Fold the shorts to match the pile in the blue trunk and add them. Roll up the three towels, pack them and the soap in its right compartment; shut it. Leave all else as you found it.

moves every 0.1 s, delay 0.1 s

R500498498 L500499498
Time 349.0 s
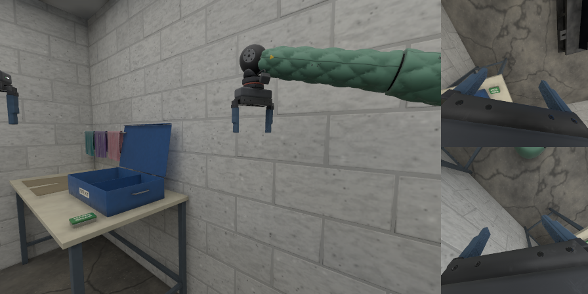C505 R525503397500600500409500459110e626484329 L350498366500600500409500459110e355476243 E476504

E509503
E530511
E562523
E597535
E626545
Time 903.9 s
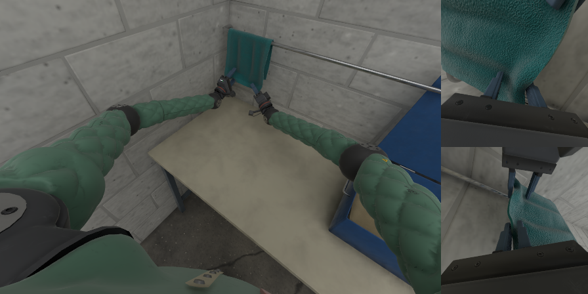C550 R543641482458466584456427448013e601609323 L522633501558463572523593529044e413609369 E520549

L501498497500500500494
R501498497500500500496 L501498497500500500494
L500498498500500500494
R501498497500500500497 L500498498500500500494
L501498498500500500494
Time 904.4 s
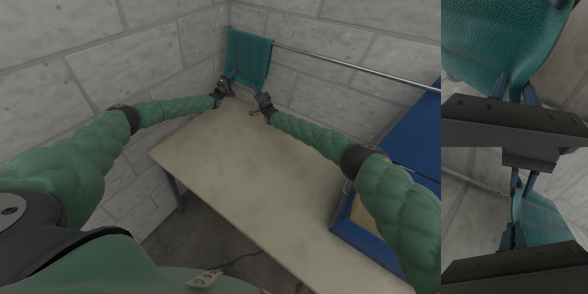C550 R544641482458466584456427448003e602609323 L521633501558463572523593529028e413609369 E520549

L501498498500500500494
R500499497 L501498498500500500494
L500498498500500500494
R500499497500500500504 L500498498500500500494
L500498498500500500494
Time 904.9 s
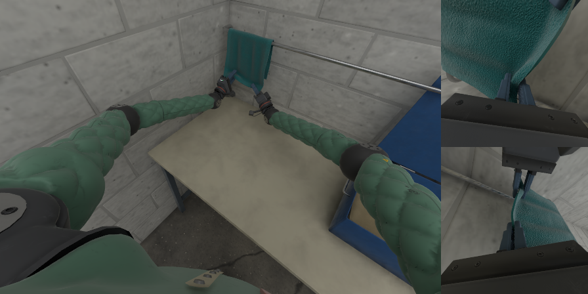C550 R544641482457466584456427448003e602609323 L521633501558463572523593529015e413609369 E520549

hold
L501498498500499500495
hold
L500498498500500500497
hold
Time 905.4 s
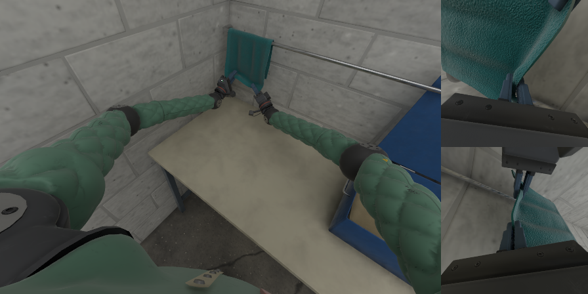C550 R544641482457466584456427448004e602609323 L522633501558463573523593529009e413609368 E520549

L500498498500500500497
hold
L500498498500500500497
hold
hold
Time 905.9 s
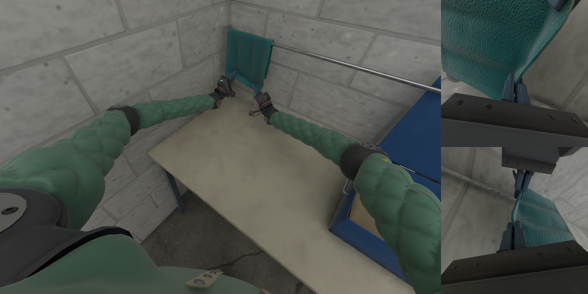C550 R544641482457466584456427448004e601609323 L522633501558463573523593529005e413609368 E520549

hold
hold
L500498498500500500504
hold
hold
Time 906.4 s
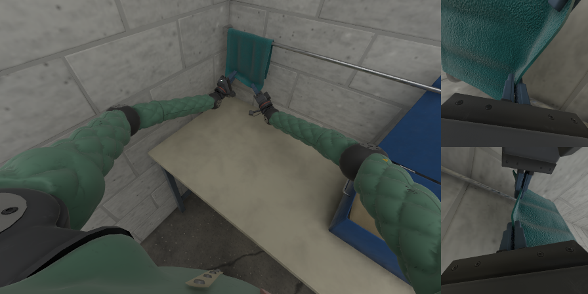C550 R544641482457466584456427448004e601609323 L522633501558463573523593529005e413609368 E520549

hold
hold
R503497489498501502500 L501504491500501501500
R505496481496501504500 L502509483499502501500e505503500
R508496475495500505500 L504512477498502502500e501505498
R508497474495499505500 L506509477498501502500e502506498
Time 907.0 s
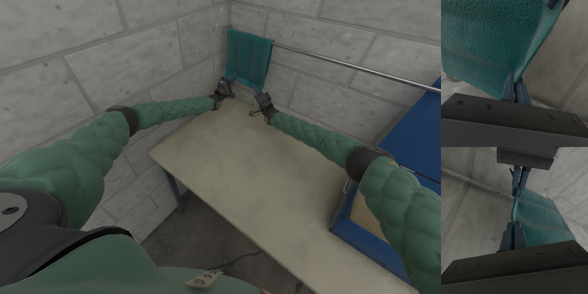C550 R544641479459467585457425450004e607610320 L522636498559464572523593528005e411610367 E520549

R510498474495500504500 L508508475498501502500
R512500473496500503500e519505487 L510507475498501501500
R514501473496500503500e519504486 L511505474498500502500
R515502471496500504500e520505485 L513504473498499502500
R516503470497500504500 L515503471498499502500
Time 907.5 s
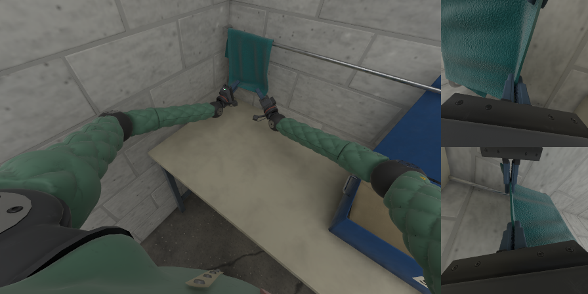C550 R549640467461472587463418456004e623614310 L526641487561468573520595525005e405613365 E520549

R517502470497500503500 L516502471498499502500
R517502470497500503500 L515501471498499502500
R516502470497500503500 L514501471498499502500e503508496
R515502470497500503500 L514501471498500502500
R515501470497500503500 L514500471498500502500
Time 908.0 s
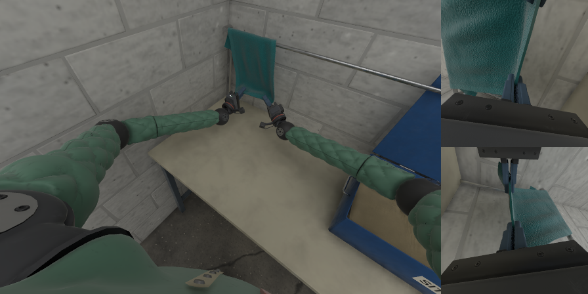C550 R556642453462475589467414462004e636617298 L533643473560473575517596521005e401618360 E520549

R514499469497500503500e518501482 L513499470498500502500
R513498469498500502500e518499482 L511497470498499501500
R512497468498500502500e517501481 L510497470498500501500
R511498467498500502500e516502479 L510497469498500501500
R510496467498500503500e516501479 L510495468499500502500
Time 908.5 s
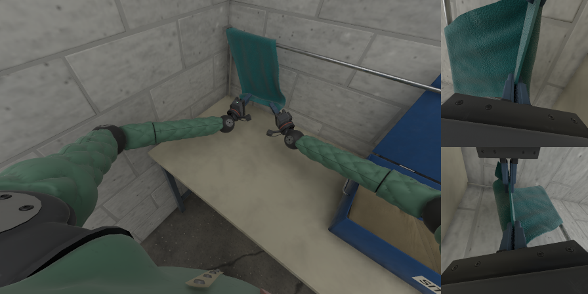C550 R563643439463478590471411466004e647619285 L539643458560477576514597518005e398622357 E520549

R511496468498500503500e515500480 L510496469499500502500
R511496467498500502500e516500478 L510496468
R511495468498500502500e515499479 L510495469499500501500
R510496468498500502500e514499479 L509495469498500501500
R510497469498500502500e513498480 L509496471498500501500
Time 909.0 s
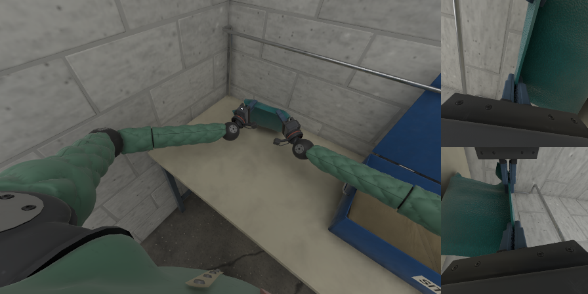C550 R567641424464480591474408470004e657619273 L544642443561481577512598515005e396624356 E520549

R506497479 L505497481
L502498492
L499498499
hold
hold
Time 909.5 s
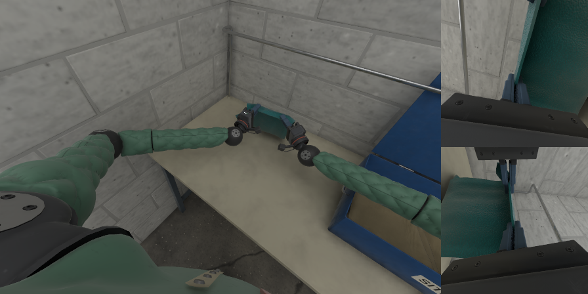C550 R570641416464481591476407471004e661618266 L547641436561482577511598514005e395625355 E520549

hold
hold
hold
hold
hold
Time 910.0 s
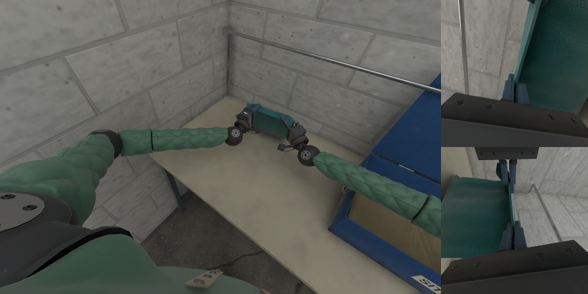C550 R570641416464481591476407471004e661618266 L547641435561482577511598514005e395624355 E520549

hold
hold
hold
hold
R501497498
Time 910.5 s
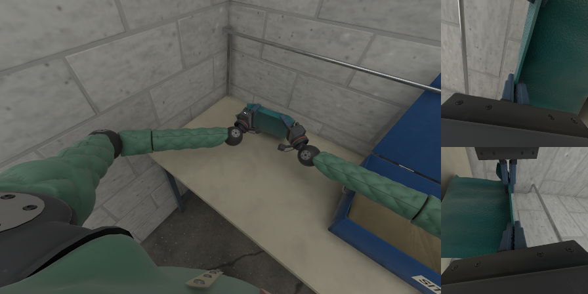C550 R570641416464481591476407471004e661618266 L547641435561482577511598514005e395624355 E520549

R501494498e497497504 L499494499e505494503
R500486498e497489504 L499486499e505487503
R500478498e497481504 L499477500e505480503
R500472498e498478504 L499472499e505478502
R500471498e498478504 L499471499e504477502
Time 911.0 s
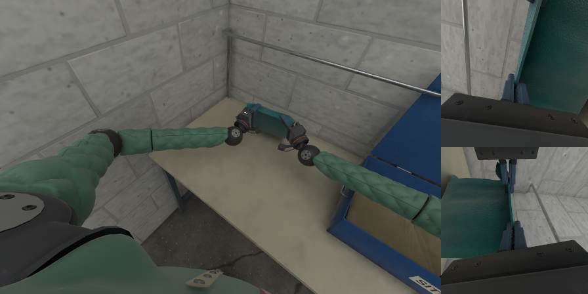C550 R570641416464481591476407471004e661618266 L547641435561482577511598514005e395624355 E520549

R500473498e498478504 L499472499e505478502
R501476499e497479505 L500475500e505479502
R501478499e497480505 L500478500e506481502
R501478499e497481504 L500478500e505481501
R500480498e496481504 L499480499e505481501
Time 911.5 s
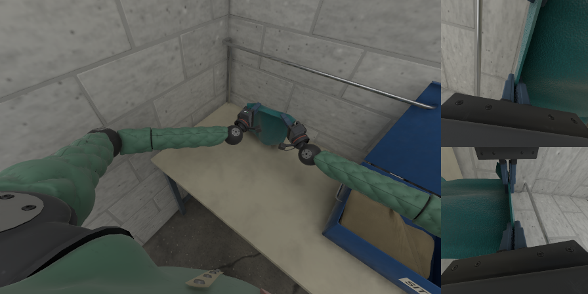C550 R570639416464481591476407471004e662617266 L547640435561483577511598514005e395623356 E520549

R500485498e495483505 L499484499e506484500
hold
hold
hold
hold
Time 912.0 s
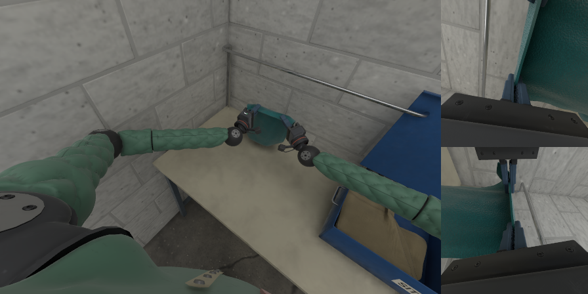C550 R570641416464481591476407471004e661618266 L547641435561483577511598514005e395624355 E520549

hold
hold
hold
R499498498 L498498499
R496498500 L494498501 B500499498
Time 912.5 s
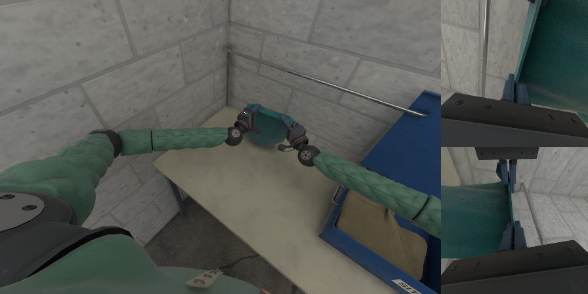C550 R570641416464481591476407471004e661618266 L547641435561482577511598514005e395624355 E520549

R491498502500499500500 L489498503500499500500 B499498495
R487498504 L485498504500498501500 B499498492
R483498505500498500500 L481498504500498501500 B499497490
R478498507500497500500e486503521 L475497506500497500500 B499496487
R473498509500497500500e483503524 L470498508500497500500e486494497 B498494484
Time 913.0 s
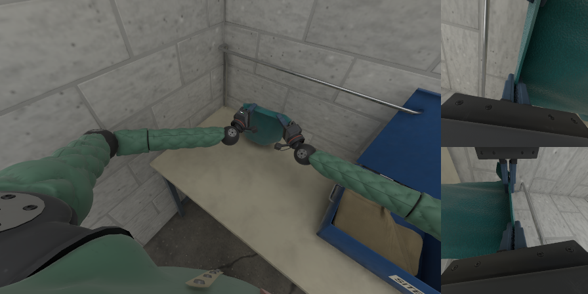C550 R565641418462481591476407471004e659620269 L541641437560483578510599514005e391623354 E520549

R470498510500497500500e481504525 L467497508500496500500e485492496 B498494482
R466497511500496501500e478505526 L463497509501496500500e482492495 B498494481
R464498511500496500500e476505527 L460498508500496500500e481493493 B498493479
R461498512500496500500e475504528 L457498509500495500500e479492492 B497492477
R459498511500495500500e473503529 L455497508500495500500e479491491 B497492476
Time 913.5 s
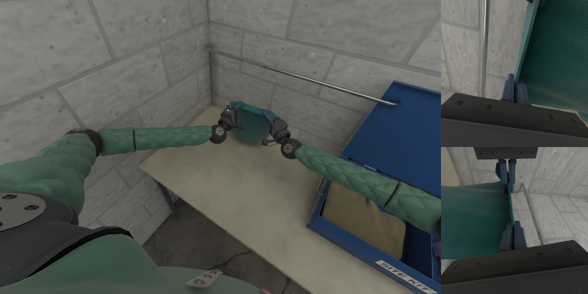C550 R549641424456481588478407469004e650621279 L524641441555483582509598514005e380619350 E520549

R458498510500495500500e472503529 L455497507500495500500e478491491 B497492476
R457498510500495500500e471503529 L453497506500495500500e478490490 B497492476
R458498510500495500500e470502528 L453498506500495500500e479490490 B497492476
R458498508500495500500e470501527 L454498505501495500500e480490490 B497492476
R459498507500496500500e471500526 L456498504500495500500 B497493477
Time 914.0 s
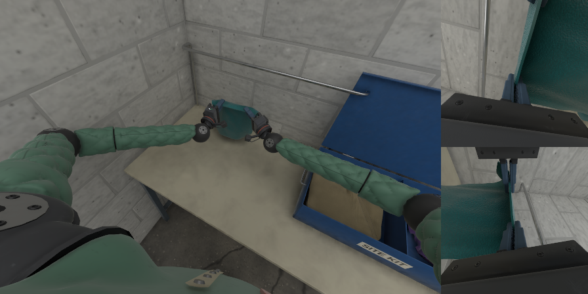C550 R527641430449481584481407467004e638623292 L501641446547483587508599515005e366613344 E520549

R461498506499496501500e471500525 L459498503500496500500 B498493478
R464497505499496500500e472499523 L461497502500496500500 B498493479
R468497504500496500500e474498520 L465498502500496500500 B498494481
R472498503500497500500e476498519 L469498501500496501500 B498495484
R475498501500498500500e479497517 L473498500 B498495486
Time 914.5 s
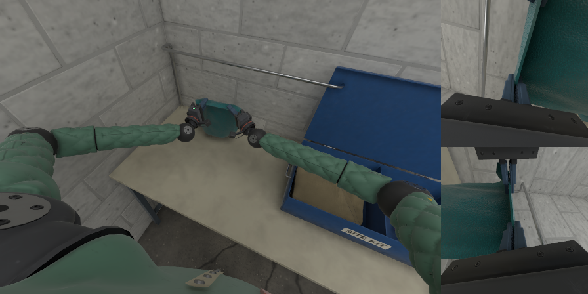C550 R508641434442481580483407466004e626624301 L481641448540483590507598516005e356606337 E520549

R481498501500498500500e482497514 L479498499500498500500 B499496489
R486497500e485497511 L485497499 B499497491
R491498500500499500500e488498509 L489498499500499500500 B499498494
R496498499 L494498499500499500500
R498498498 L497498498 B500500499
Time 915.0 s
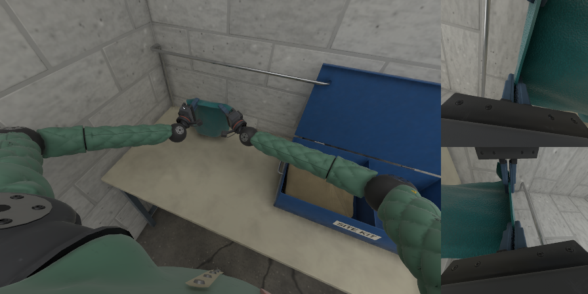C550 R498641436440481578484407466004e620623306 L471641448537483591507598516005e351603334 E520549

R498498497 L497498498 B500500498
R495499497500499501500 L494498498500499500500 B500501496
R492498497500498501500 L491497497 B500501494
R489498498500498500500 L487497497500498500500 B500501491
R486498498500498500500 L484498496500498500500 B500501489
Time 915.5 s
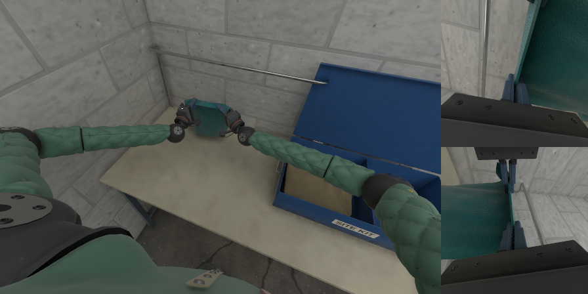C550 R496641436439481577486407465004e619623307 L468641448536483592506598516005e350602333 E520549

R483498497500498500500 L481498495500497500500 B500501488
R480498496500497500500e483494514 L478498495500497500500 B500501486
R477498496500497500500e481493515 L475498494500497500500 B500501484
R476497497500497500500e480493515 L473498493500496500500 B500501483
R473497496500496500500e477494515 L471498492500496501500 B500501481
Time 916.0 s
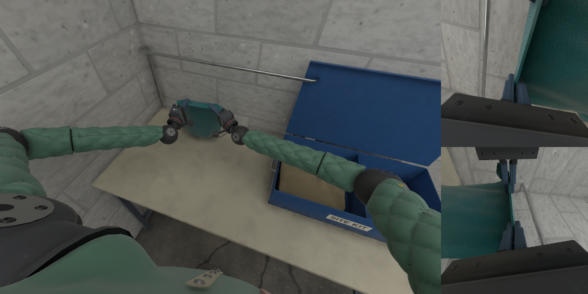C550 R486641435435481574487407465004e613622311 L458641446532482593506598517005e345598329 E520549

R472498495500496500500e476494515 L469498492500496501500 B500502480
R469498494500496500500e474493516 L467498491500496500500 B500502478
R467498493499496500500e473493516 L465499490500495500500 B500502478
R466498493499495500500 L464498488500495500500 B500502476
R465498492500495500500 L463498487500495500500 B500502476
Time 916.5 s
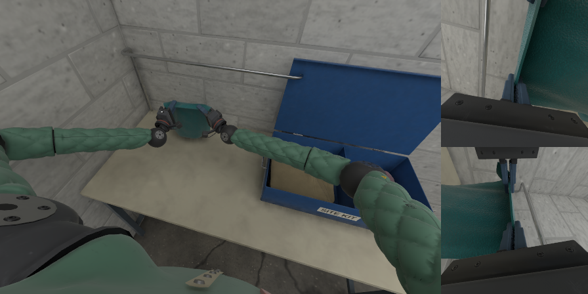C550 R471641434430481569489407464004e604620317 L442641442525483595504598517005e338591323 E520549

R465498491500495500500 L463498487500495500500 B500502475
R465498490500495500500 L462498486500495500500 B500502475
R465497490500495500500e469489516 L462497485500494500500 B500502474
R464498489500495500500e468488516 L462499484500494500500 B500502474
R465498489500495500500 L463499484500495500500 B500502475
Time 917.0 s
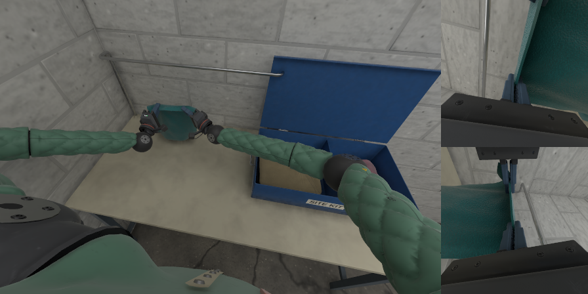C550 R452641430424481562493407463004e593618322 L422641436516483597503598517005e330582315 E520549

R466498488500495500500 L464499483500495500500 B500502476
R466497488500495500500 L464498482500495500500 B500502475
R468497487500495500500 L466498483500495500500 B500502476
R468498487500495500500e468490511 L467498483500495500500 B500502477
R470498487500496500500e469490510 L469498483500495500500 B500502478
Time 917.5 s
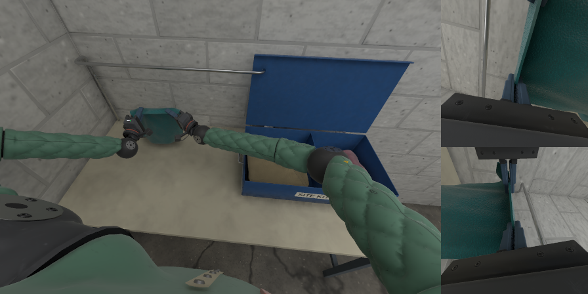C550 R434641425419481555496407463004e581615327 L404641428507483598501598517005e325572309 E520549

R471498486500496500500 L470498483500496500500 B500502479
R474498487500496500500 L472498483500496500500 B500502480
R476498488500496500500 L475498484500496500500 B500502482
R479498488500497500500 L477499485500496501500 B500502483
R481497489500497500500 L480499486500497500500 B500501485
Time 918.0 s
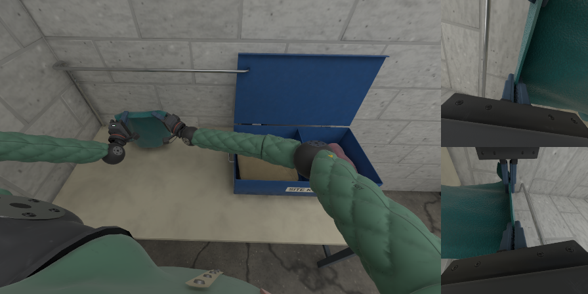C550 R420641420415481549499407462004e571612330 L389641421500482598500598518005e322563304 E520549

R484498490 L483498487500497500500 B500501486
R486498491500498500500 L485497489 B500501488
R489499492500498500500 L488498491500498500500 B500501490
R491498494 L490499492 B500501492
R494498495499499500500 L493499493500499500500 B500500494
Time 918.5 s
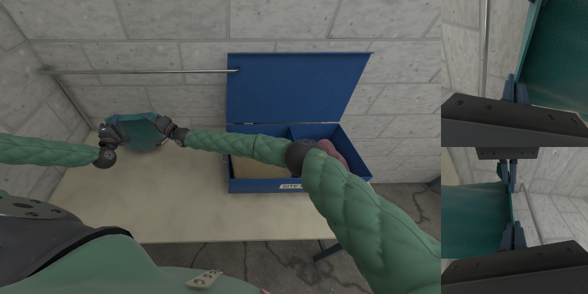C550 R411641416413481545501407462004e564612331 L381641415495482598499598518005e321557301 E520549

R497498495e487493503 L496498495
L499498497
R501497498
hold
hold
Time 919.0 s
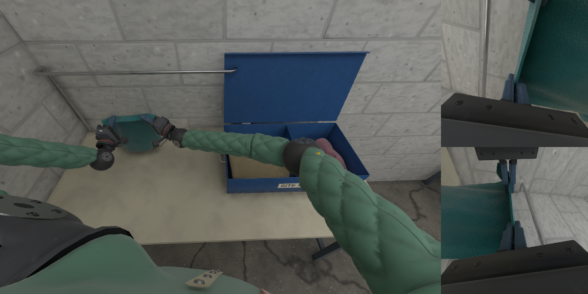C550 R409641415412481544501407463004e563611331 L379641414494482598499598518005e321556301 E520549

hold
hold
R501497498 L501498498
hold
hold
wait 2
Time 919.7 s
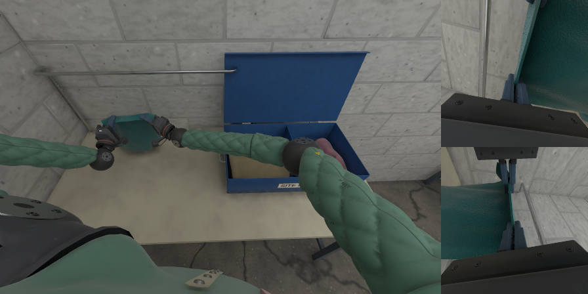C550 R409641415412481544501407463004e563611331 L378641414494482598499598518005e321556301 E520549

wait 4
R502498498
hold
hold
R506487501502500500500 L506487501502500500500
R511475503504500500500 L510476503504500500500
R514469504506500500500 L512470504505501500500
R513470503506499501500 L512469504505501500500
R513470504506499501500e501479509 L512469504505501500500
R513470504505500500500e502478509 L512471504505501501500
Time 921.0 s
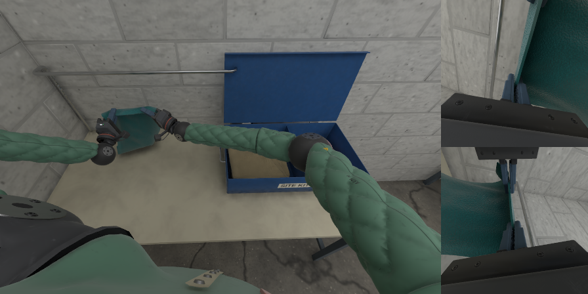C550 R413631417412478542502410456004e568607333 L383631416495476597499597524005e320554300 E520549

R513471504505500500500 L512471504505501501500
R514471504506500500500 L513470504505500500500
R516473503506500501500 L515473503505500500500
R519475503505500501500 L517476502504501500500
R522481501504500500500 L521480501503501500500
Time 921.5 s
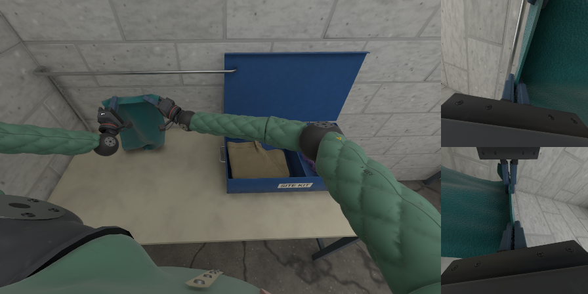C550 R419618420412474540502414448004e574598335 L389618419496469595499595531005e320553300 E520549

R525485500503500500500 L524484500503500500500
R529489500e514486503 L527489499
R530491499502500501500 L529492499
R531494499502500500500 L530494499
R532494498 L531494498501501500500
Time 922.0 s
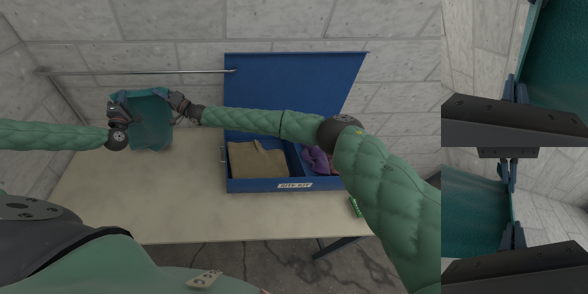C550 R431611421412472538502416445004e585593336 L401611420496466594499594534005e321558303 E520549

R532494498501500500500 L531495498
R532496496 L530496497
R530498494e516492498 L528498494501500500500
R526501491e514493498 L526501491
R522505488499500500500 L521505487500500500500
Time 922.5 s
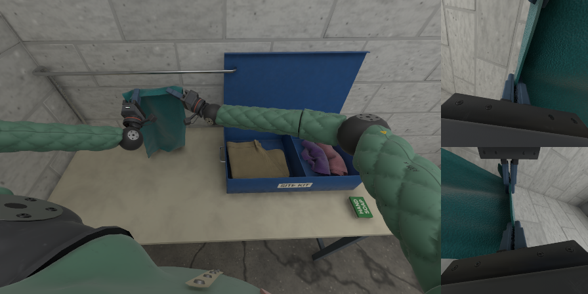C550 R446610420412472538502417444004e598590333 L415610419496465594499594535005e324567308 E520549

R517508484 L516509484
R511506488499500500500 L509506487
hold
R502499498
L501499499
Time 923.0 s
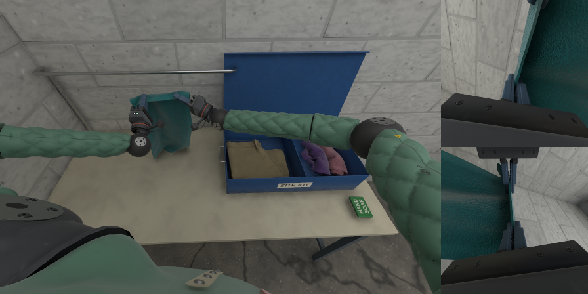C550 R452613415412473538502416446004e605591330 L422613414496466594499594534005e325572310 E520549

hold
hold
hold
hold
hold
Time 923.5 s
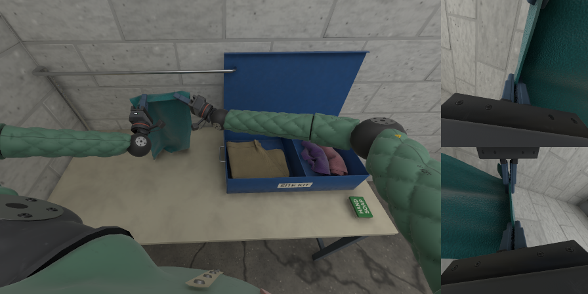C550 R452613415412473538502416446004e605591330 L422613414496466594499594534005e325572310 E520549

hold
hold
hold
hold
hold
